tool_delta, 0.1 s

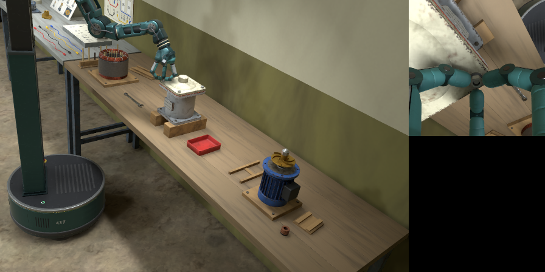R -92 758 1756, 0 100 0, -87 0 49, 18, tips 0 -17 137, 15 8 136, -15 9 137. Base. Camera 986, 7 51 86, 99 -13 0

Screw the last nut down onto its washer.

R501499500501500489499t500500500i500500500m500500500 B500500500
